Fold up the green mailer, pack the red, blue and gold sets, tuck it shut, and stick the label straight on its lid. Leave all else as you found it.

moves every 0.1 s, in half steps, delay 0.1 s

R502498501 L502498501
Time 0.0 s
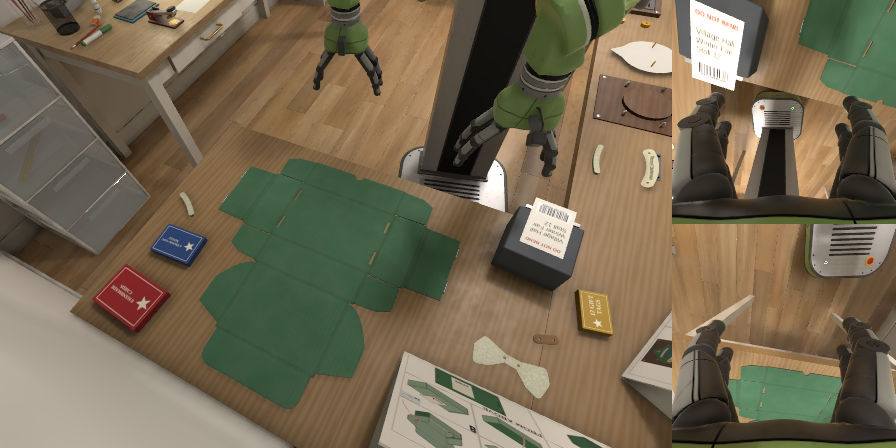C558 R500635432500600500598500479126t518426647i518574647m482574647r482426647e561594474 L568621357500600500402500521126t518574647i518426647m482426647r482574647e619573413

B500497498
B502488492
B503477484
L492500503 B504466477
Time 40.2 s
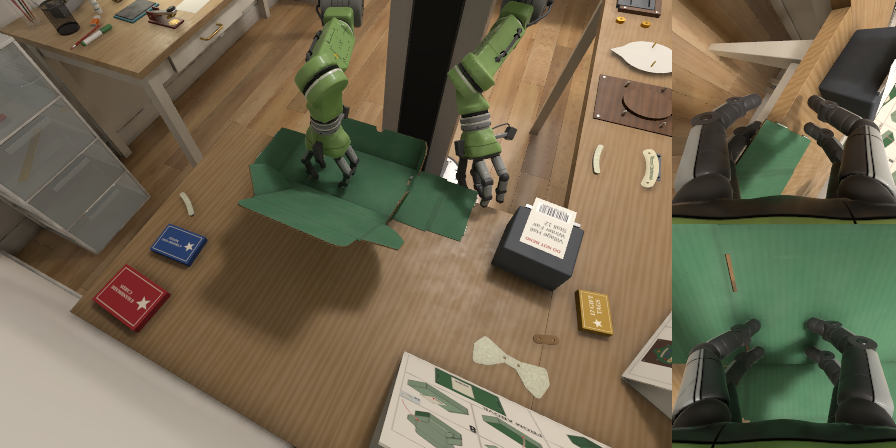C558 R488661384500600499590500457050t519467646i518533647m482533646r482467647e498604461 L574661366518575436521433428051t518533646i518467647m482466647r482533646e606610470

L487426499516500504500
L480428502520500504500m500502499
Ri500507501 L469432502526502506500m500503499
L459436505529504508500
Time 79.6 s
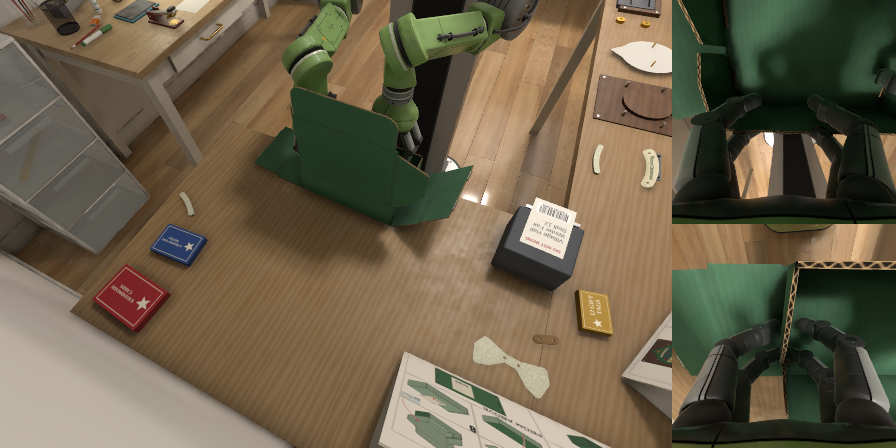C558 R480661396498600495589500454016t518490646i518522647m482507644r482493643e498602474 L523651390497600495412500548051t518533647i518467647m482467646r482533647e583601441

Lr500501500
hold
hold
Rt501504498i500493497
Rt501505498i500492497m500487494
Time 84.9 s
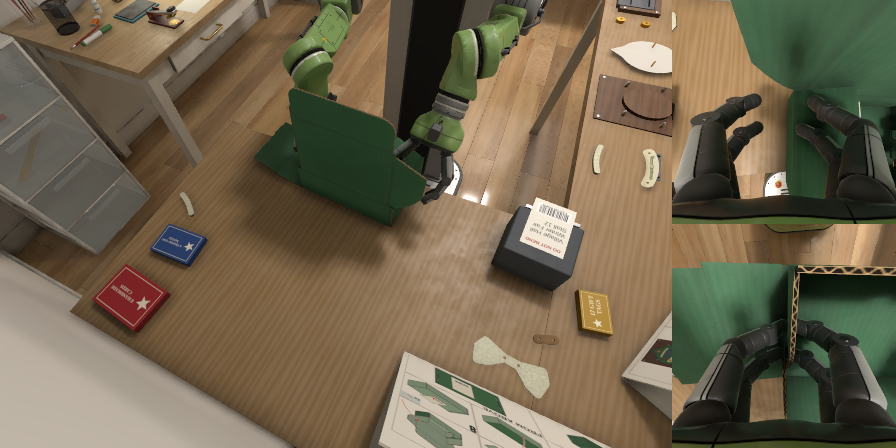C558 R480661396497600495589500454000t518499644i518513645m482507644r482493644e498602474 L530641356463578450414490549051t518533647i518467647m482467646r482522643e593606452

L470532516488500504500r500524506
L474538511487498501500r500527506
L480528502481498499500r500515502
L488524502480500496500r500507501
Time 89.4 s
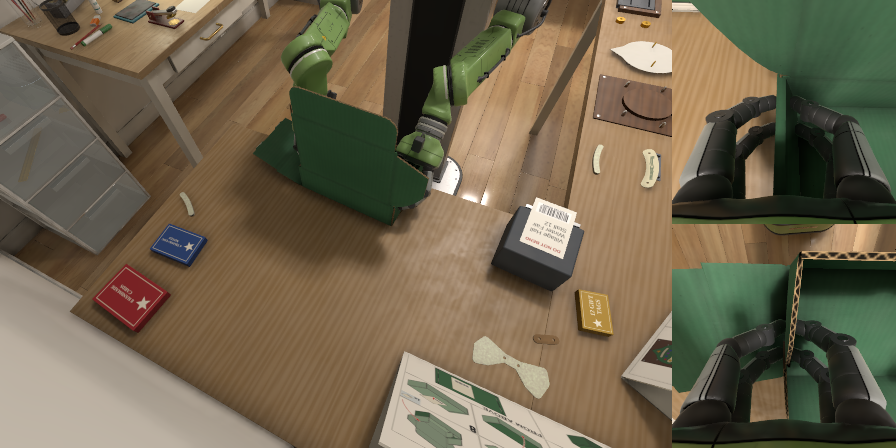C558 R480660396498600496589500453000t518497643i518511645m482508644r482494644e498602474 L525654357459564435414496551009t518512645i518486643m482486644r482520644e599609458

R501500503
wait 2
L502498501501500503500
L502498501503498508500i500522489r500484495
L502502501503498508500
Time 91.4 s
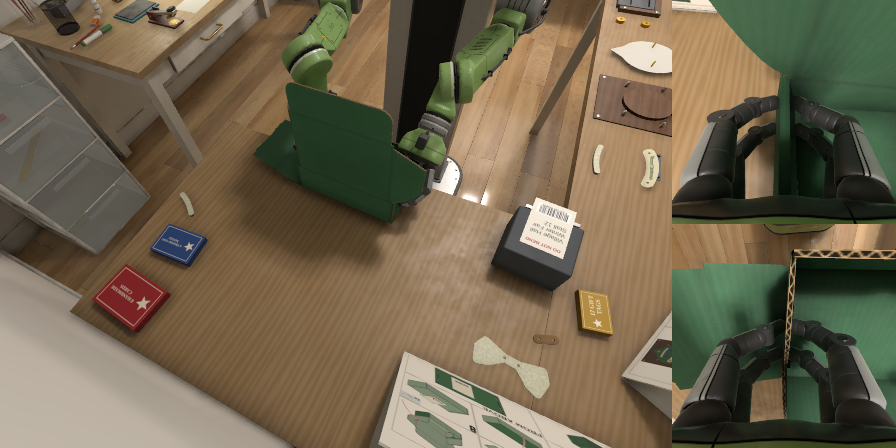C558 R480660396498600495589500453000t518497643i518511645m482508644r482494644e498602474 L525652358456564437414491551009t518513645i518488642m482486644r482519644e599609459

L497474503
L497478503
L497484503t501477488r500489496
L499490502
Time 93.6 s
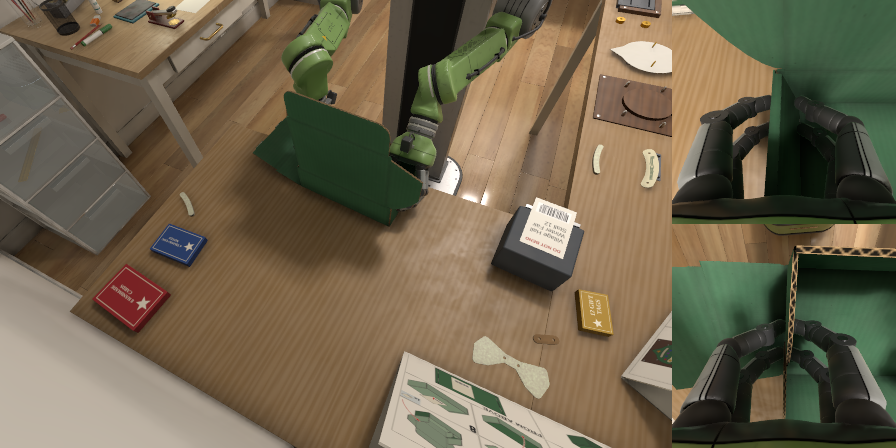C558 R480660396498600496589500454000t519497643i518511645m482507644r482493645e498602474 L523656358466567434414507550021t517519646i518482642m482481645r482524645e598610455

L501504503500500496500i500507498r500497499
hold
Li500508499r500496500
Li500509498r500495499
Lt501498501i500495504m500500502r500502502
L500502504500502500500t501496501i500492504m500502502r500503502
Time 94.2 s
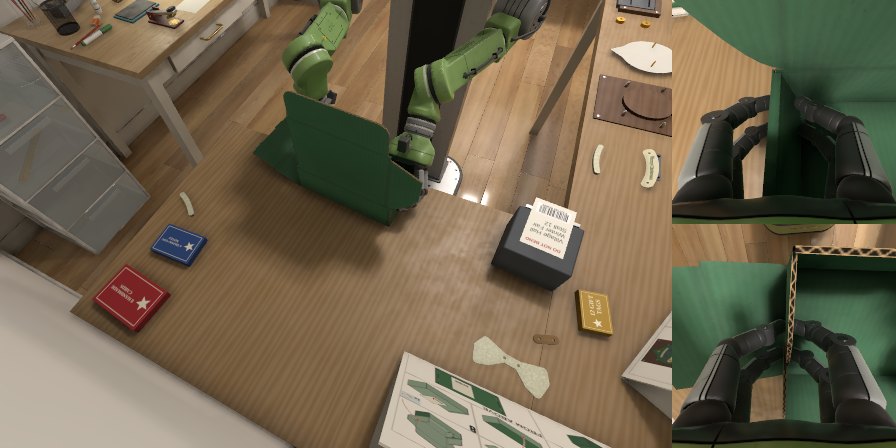C558 R480660396498600496589500453000t519497643i518511645m482507644r482493645e498602474 L523656358468568434414509550020t517519646i518483643m482481645r482525645e597610454

L498500504t501496500m500502501r500503502
L499498502500502500500t501494500m500505500
Lt500494500i500498500m500501500
L504498502502500501500t500497500
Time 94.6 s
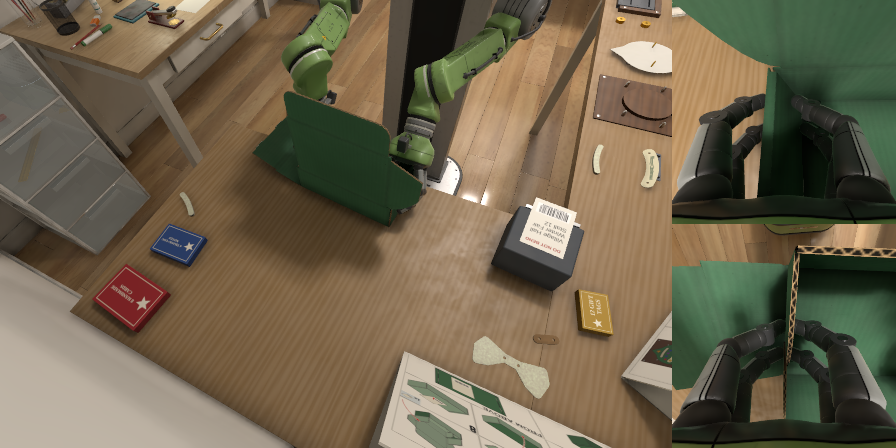C558 R480660396498600496589500453000t519497643i518511645m482507644r482493645e498602474 L523657358468568434414509551023t518514647i518475647m482481647r482528647e597610454

L504498502505500504500t500492496i500514496m500515494r500486496
L503498499506500507500t500484490i500528489m500529486r500473490
L503496499508500508500t500477486i500535483m500538478r500465484
L502496501507500509500i500529487m500534481r500471487
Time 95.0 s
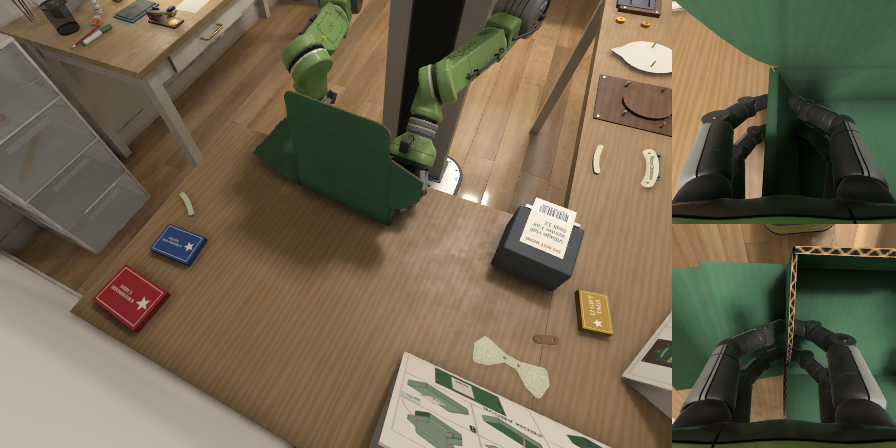C558 R480660396498600496589500453000t519497643i518511645m482507644r482493645e498602474 L523657358466569436414505551014t518511646i518482645m482484646r482521645e597610455

L503496499509500510500i500525488r500475489
L503496499509500510500i500517492m500526486r500489496
L503496499507498509500
L503498499508498508500m500527485
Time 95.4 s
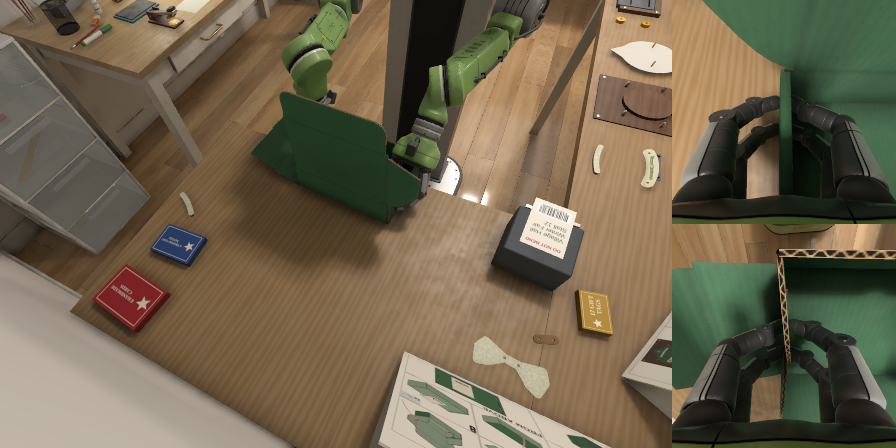C558 R480660396498600496589500453000t518497643i518511645m482507644r482493645e498602474 L524656358461570440415497552003t518509644i518490642m482490644r482509641e597609455

L503496499508498508500
L503496499
L503496499503498503500
Li500515493e499528502
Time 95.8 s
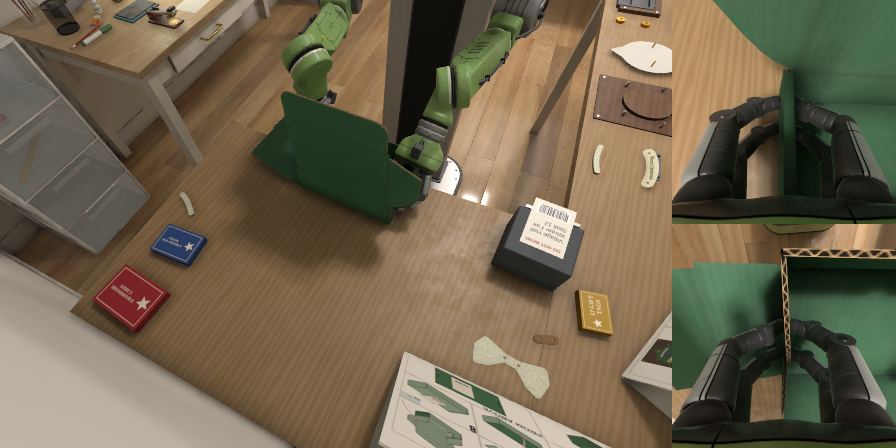C558 R480660396498600496589500454000t518497643i518511645m482507644r482493645e498602474 L524656358458571443415491552003t518510645i518491642m482489644r482509642e596609455

hold
L501498503501498503500
hold
hold
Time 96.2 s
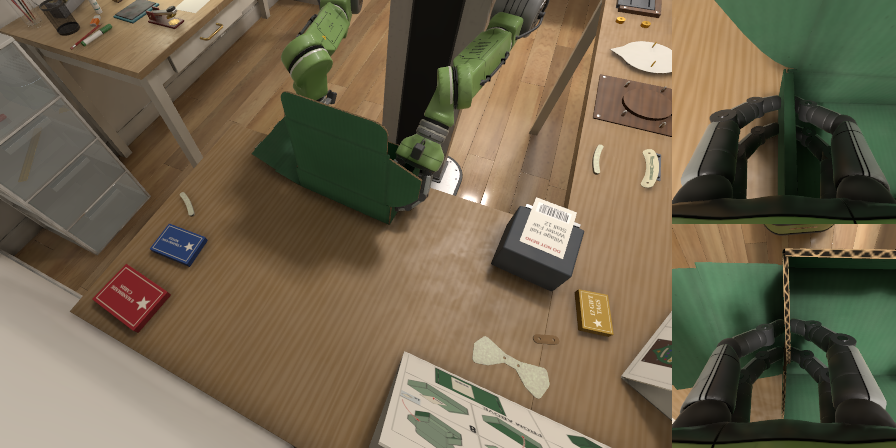C558 R480660396498600496589500453000t518497643i518511645m482507644r482493645e498602474 L524656358458571444415491552003t518510645i518491642m482489644r482509642e596609455

hold
L499500502493496501500t501483492i500508497m500522489r500496498
L499502502483496499500t501486494i500504499m500517492r500501500
L501502503481498499500t500489495i500501500m500514494r500504501
L501504503480498500500t500490496i500499501m500511496r500505502
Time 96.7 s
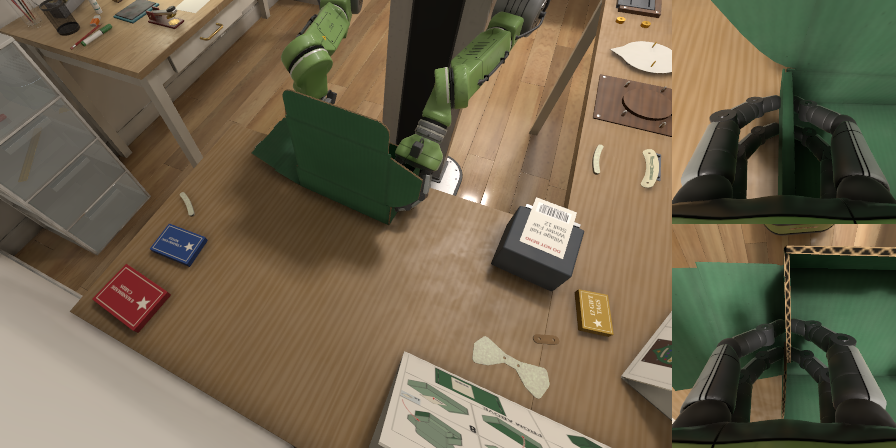C558 R480660396498600496589500453000t518497643i518511645m482507644r482493644e498602474 L524656358459567439415495552004t518510645i518490643m482489644r482510642e598610457

L501508503483498504500t500491496i500498501m500509497r500505502
L500512504489498506500t500492497i500498501m500507498r500499500
L501518503491498505500i500498500m500506498r500499499
L503524503494498504500t501492496i500502498m500504499
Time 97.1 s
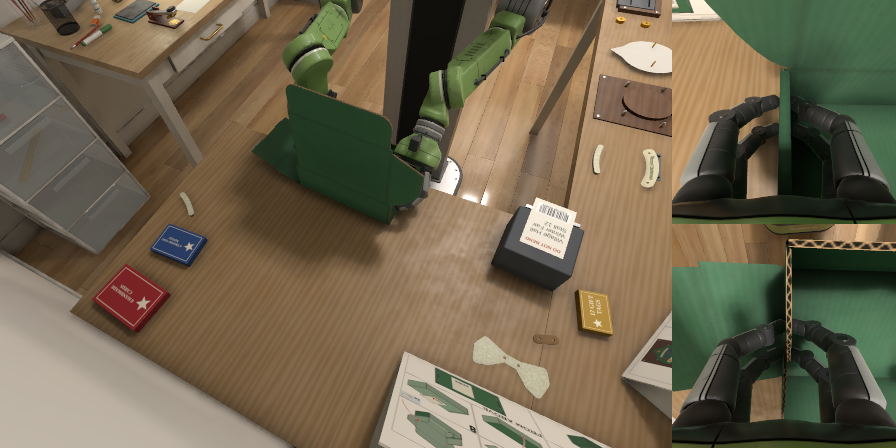C558 R480660396498600495589500454000t518497643i518511645m482507644r482493644e498602474 L524656358459560432415500552007t518510645i518488644m482490644r482515644e600610458

L504526502t501495498m500507498r500501500
L504528500i500502499
Lt500496498m500507497
hold
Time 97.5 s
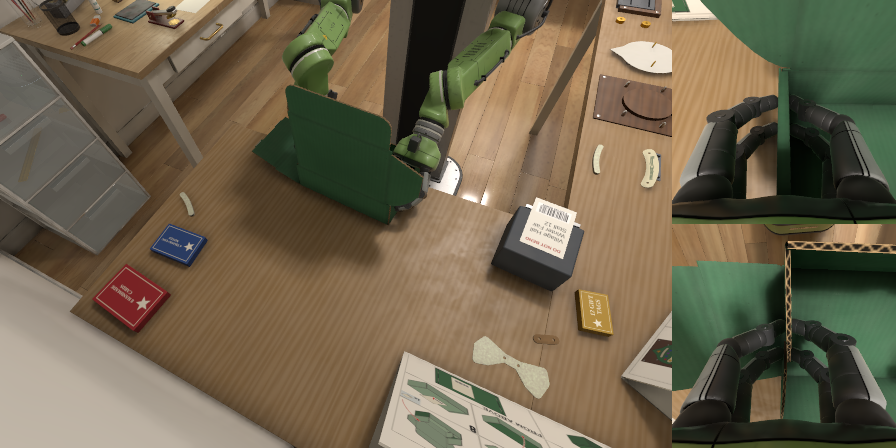C558 R480660396497600495589500453000t518497643i518511645m482507644r482493645e498602474 L523656358458561433415500553007t519509645i518487643m482488645r482514643e599610458

Lr500501500
L508524501
Lt500494497i500505498m500511496r500497499
Lt500487493i500515493m500521490r500487494
Lt500481489i500524487m500529484r500478489
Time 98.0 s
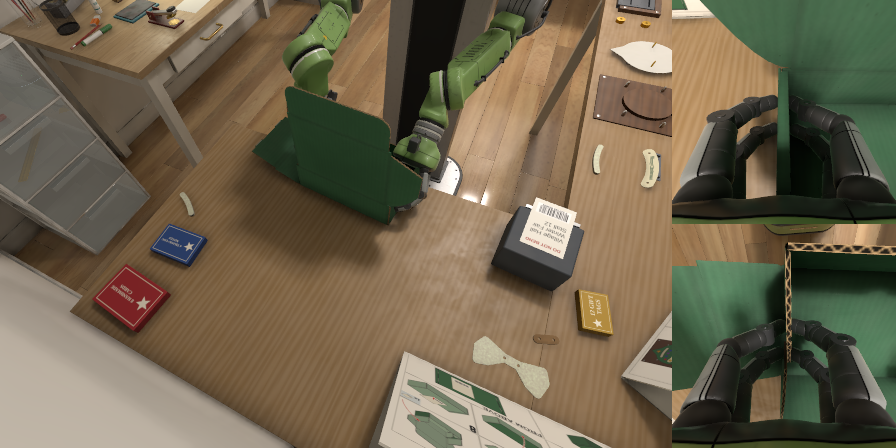C558 R480660396498600496589500453000t518497643i518511645m482507644r482493645e498602474 L523657358458562433416500553006t518509645i518487643m482488644r482514643e599610458

Li500523488r500482491
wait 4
Rt500503499i500496499m500496499r500503499 Lt500490496i500512495m500515494r500492497
Rt500501500i500499500m500499500r500501500 Lt500500501i500501500m500501500r500499500
Rt500499500i500501500m500501500r500499500 Lt500501500i500499500m500499500r500501500
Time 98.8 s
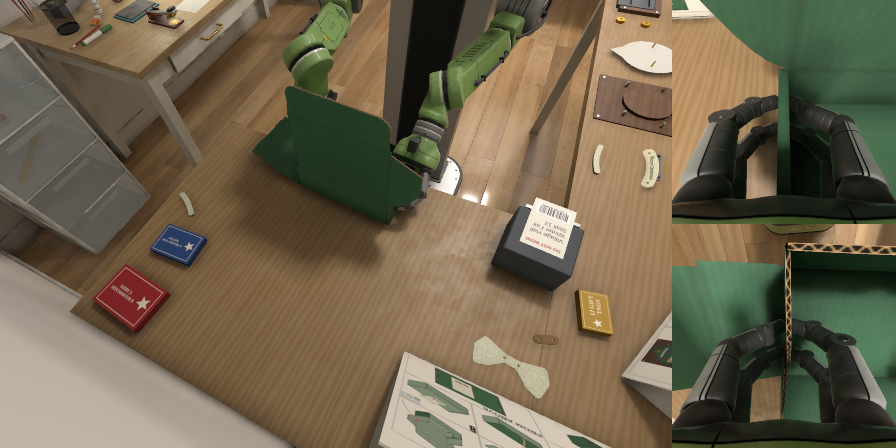C558 R480660396497600495589500453000t519496643i518512645m482508645r482493645e498602474 L523657358458562433415500553004t518509645i518488643m482489644r482509641e599610458

Rt500498500i500502500m500501500r500499500 Lt500502500i500499500m500499500r500501500
Rt500498499i500502499m500502499r500498499 Lt500502499i500499500m500499500r500502500
Rt500497500i500503500m500503500r500498500
Rt500489502i500509501m500510501r500489501 Li500499499m500500499
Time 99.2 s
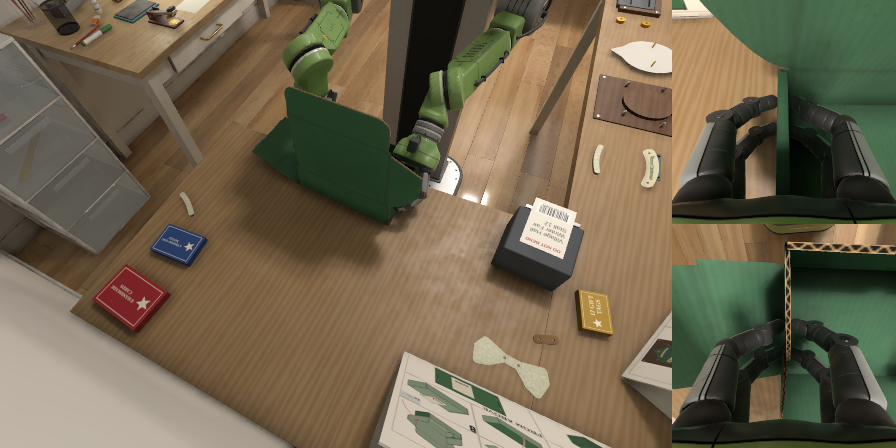C558 R480660396497600495589500454004t519494643i518514645m482510645r482491645e498602474 L523657358457561434416499554009t518511645i518486644m482486645r482511642e599610458

Rt500482503i500515501m500516502r500484501
Rt500477503i500519501m500520502r500479501 Li500500499r500499499
Ri500513501 Lr500498499
Rt500490500i500507500 Li500501500r500497499
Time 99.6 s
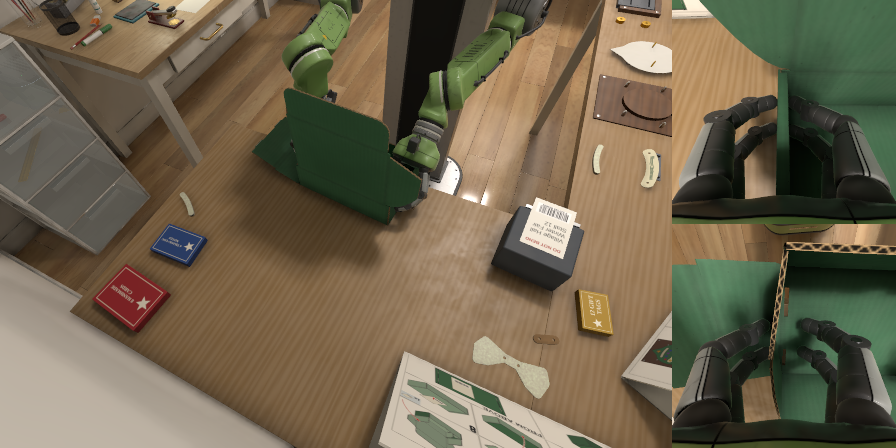C558 R480660396498600495589500453039t519474646i518529646m482526647r482474646e498602474 L523657358457561433416499553010t518511644i518485643m482485644r482511641e599610458

Rt500494500m500504500
Rt500495501m500502500
Rt500496501 Li500501500r500498500
Lr500498500
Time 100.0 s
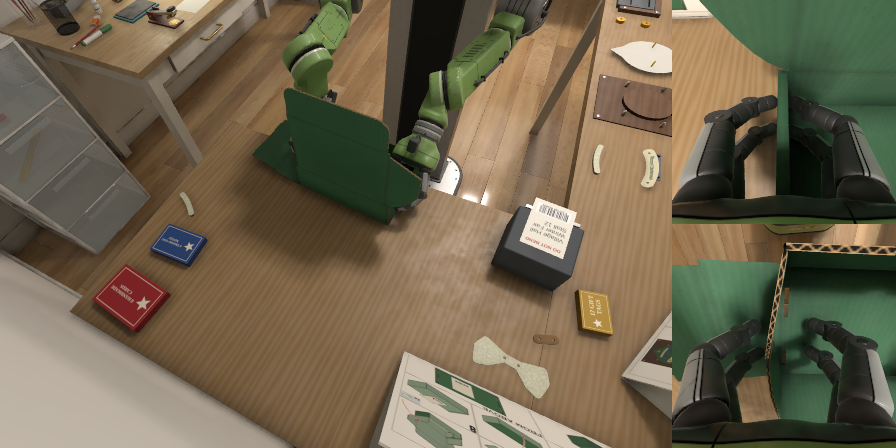C558 R480660396498600496589500453051t519466647i518533646m482532647r482468646e498602474 L523657358457561433415499553010t518511644i518485643m482485644r482510641e599610458

R500498500 Lm500501500r500497500
R500492500497500501500r500499500 Li500501500
R500488500495502502500t500501500 Lr500497499
R499476502492506503500t500502500 L510520502i500502500
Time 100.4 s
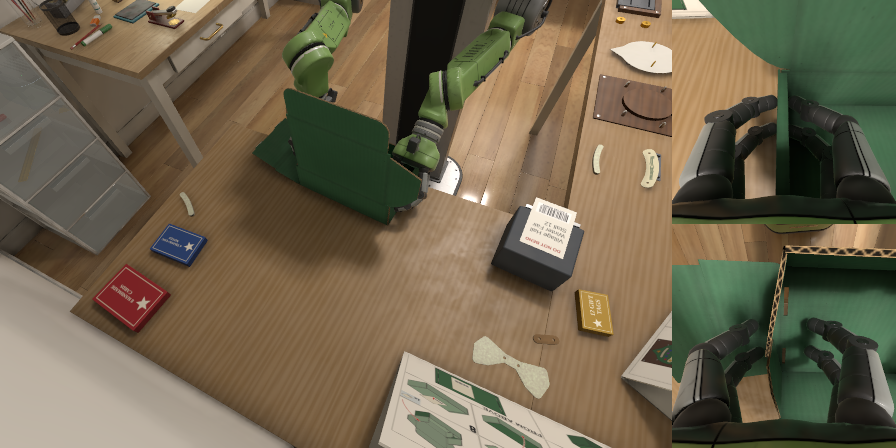C558 R480659396497600494588500453053t519465647i518533646m482532647r482467646e498602474 L523657358457561434416499553010t518511644i518485643m482485644r482509642e599610458

R499460502489510506500 L511516500
R502444505491508507500 L511512500
R506432516
R502422522494500504500 L508514501r500497498
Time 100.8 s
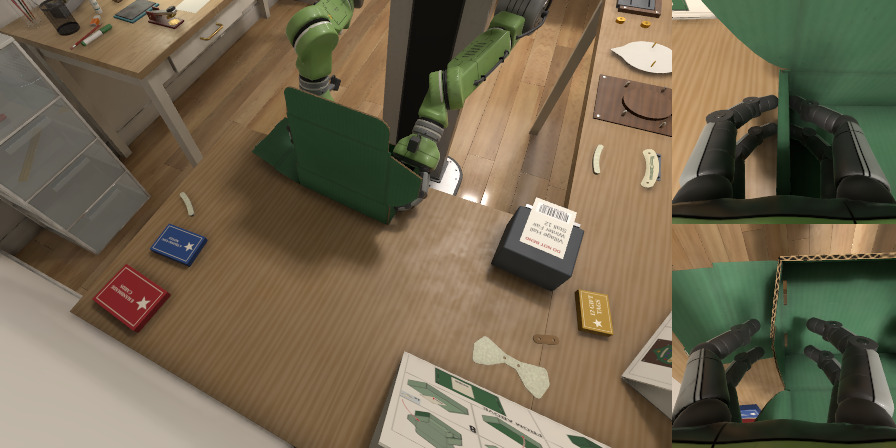C558 R480649397492599488586500449051t519466647i518533646m482532647r482467646e499602479 L523656358458561433415499553009t518511644i518486643m482486644r482509642e600610458

R492422525489500506500 Lr500496498
R482424527485500509500
R475426529483500510500
R478444521485500509500
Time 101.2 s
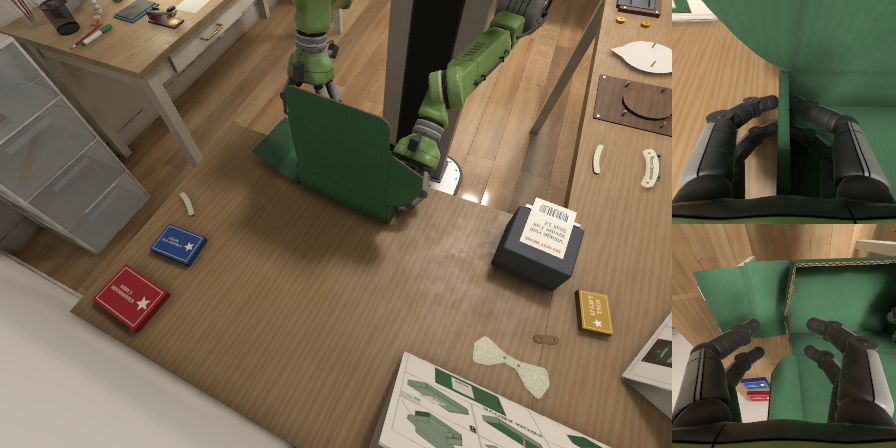C558 R478632403487597478586500449051t519466647i518533646m482532647r482467646e501598485 L523656358458560432415499552009t518511644i518487643m482486644r482510641e600610458

R490474509 Lr500495497
R497494501
Li500501499
hold
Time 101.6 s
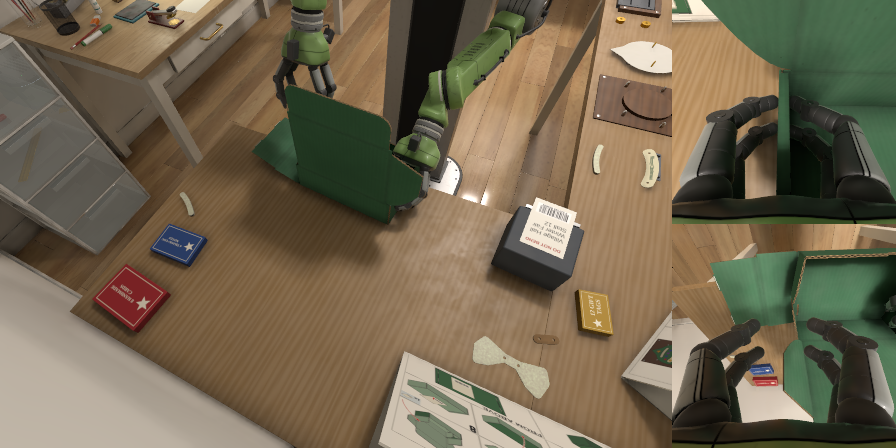C558 R476626404484595473586500449051t519466647i518533646m482532647r482467646e502597489 L523656358458560432415499552009t518511644i518486643m482486644r482509641e600610458

Lr500494498
hold
R501502498
hold
Lr500494497
hold
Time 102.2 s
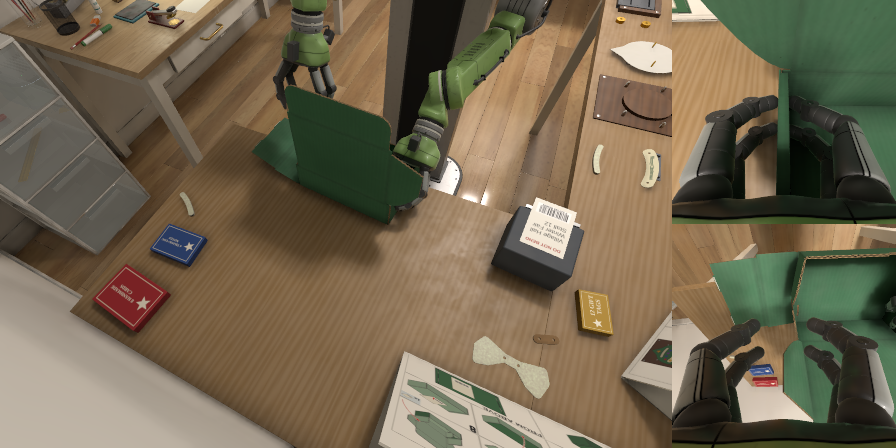C558 R476626404484595474586500449051t519466647i518533646m482532647r482467646e501597489 L523656358458560432415499552009t518511644i518486643m482486644r482509641e600610458

Li500501500
Lt500502502i500493503m500498502r500507504
L506514500t500500502m500500502r500509505
R497500497 L506510500t500499502i500493503m500496502r500510505
R484502482 L508508501t500496501
R469504470 L506506500t500495500
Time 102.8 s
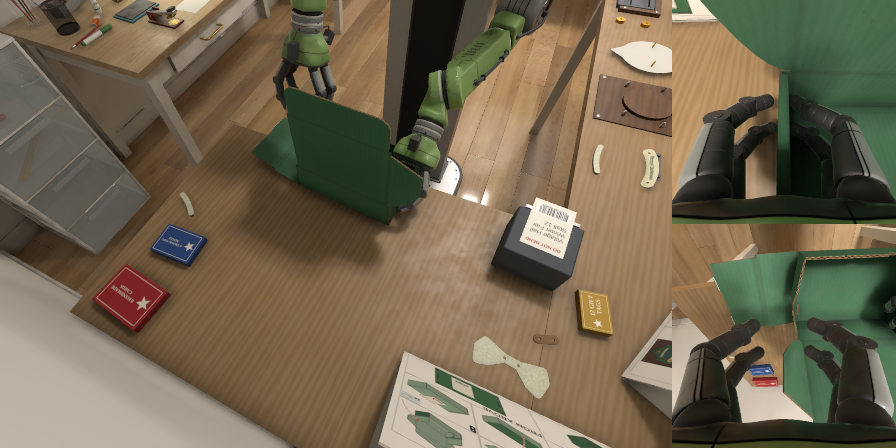C558 R475626404484595474586500449051t519466647i518533646m482532647r482467646e501597489 L523656358458560432415500552016t518512646i518480646m482485646r482516646e600610458

R454504476 L506506502t500498499i500502499m500503499r500497499
R443500487 Lt500492495i500514495m500515494r500486495
R444498488 Lt500484491i500526489m500527488r500474488
R452498480 Lt500479487i500532484m500532482r500469483
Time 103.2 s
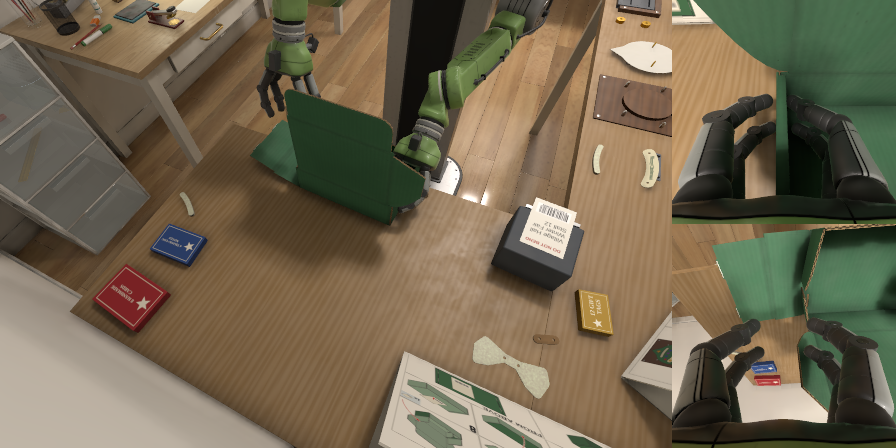C558 R466627399485595474586500449051t519466647i518533646m482533647r482467646e499597482 L524656358458559431414500552010t518508646i518482645m482486645r482515645e600610459

R460498470 Lt500479488i500526487m500530483r500477487
R468500467 Lr500478488
R477502467 Lt500480488i500524488
R484502470
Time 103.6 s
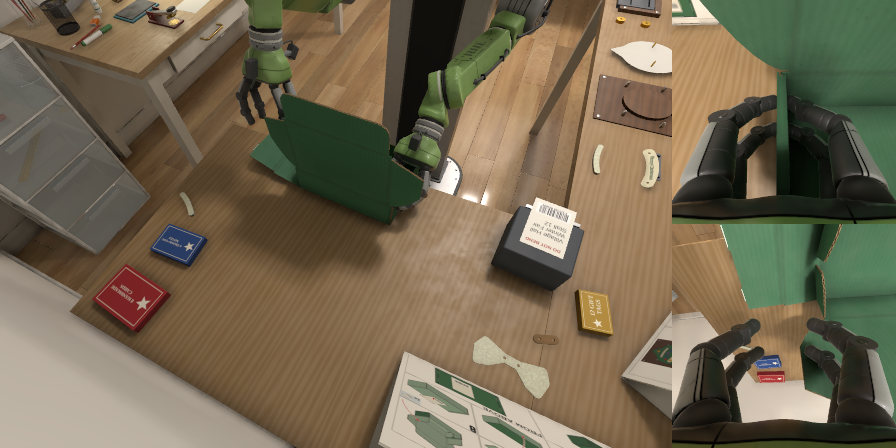C558 R457627393485595474586500449051t519466647i518533646m482534647r482467646e495596474 L524656358459559430414500551004t518507645i518487644m482488645r482508643e600610459

R492500482 Li500525487
R498498499498498504500m500499499
R501496529505484515500
R503496555511468526500e525496549 Le504504506
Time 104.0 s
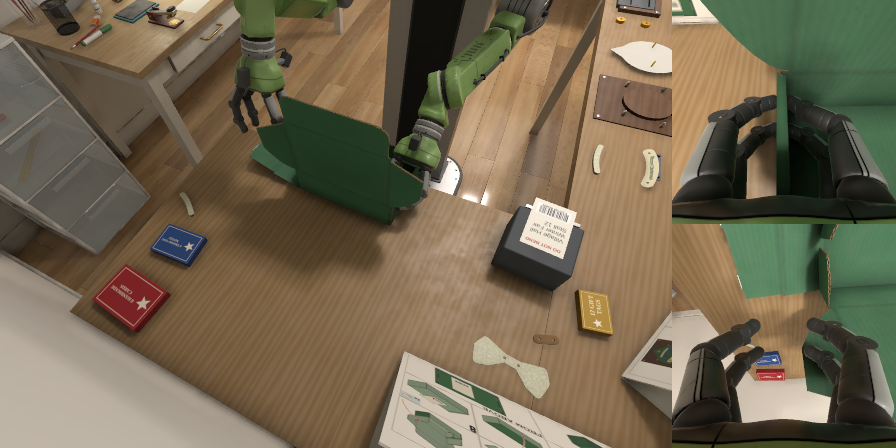C558 R454627389484595474586501449051t519466647i518533646m482533647r482467646e493596471 L524656357459559430414500551004t518507645i518487644m482488645r482508643e600610459

R501498561514462534500
R499500554516462535500
R495504548516462535500
R493506543514460534500
